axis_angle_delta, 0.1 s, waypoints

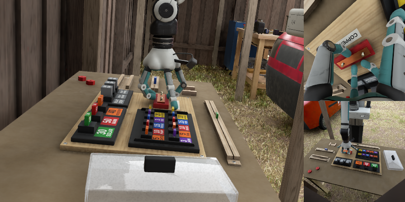R 542 20 889, -5 -3 -100, 100 0 -5, 35, tips 0 -26 133, 109 -36 132, 15 21 132, -15 21 133, -111 -36 131. Base. Camera 592 1028 1153, -3 -96 -26, -100 0 8

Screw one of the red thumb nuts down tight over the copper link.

position: 0.0 0.0 0.4; rotation: -1.00 0.03 0.06 0.9; gripper: 3.6; thumb: 0.0 0.0 0.0; index: 0.4 -0.1 -0.3; middle: 0.0 0.0 0.0; ring: 0.0 0.0 0.0; little: -0.1 0.0 0.0
base: 0.0 0.0 0.0
